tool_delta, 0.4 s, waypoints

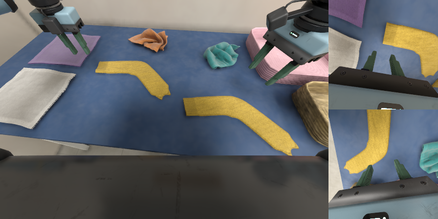R 288 228 250, 0 100 0, -32 -1 95, 60. L -321 257 401, 0 100 0, 100 0 0, 38. Base. Head 0 61. Camera 375, 0 88 48, 100 0 0

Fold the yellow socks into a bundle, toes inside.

R577540511500501491491 L516500511500500500500 B500500500
